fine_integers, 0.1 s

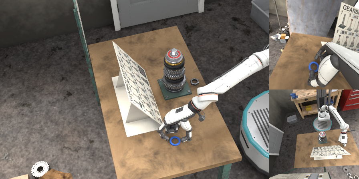R 853 306 17, 11 32 -94, 94 -34 0, 33, tips 22 29 158, 23 103 160, 9 63 92, -14 60 81, -31 58 74. Camera 1065 1255 1510, -4 -66 -75, -98 15 -9
85332,30615,1660,-23864,-16740,-4143,3278,2207,2912,15785,2302,10339,15999,893,6302,9153,-1447,5970,8115,-3102,5827,7413

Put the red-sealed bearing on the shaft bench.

85307,30676,4118,-23861,-16743,-4150,3299,2106,2881,15958,2224,10441,16161,893,6262,10004,-1440,5746,8775,-3063,5638,8061
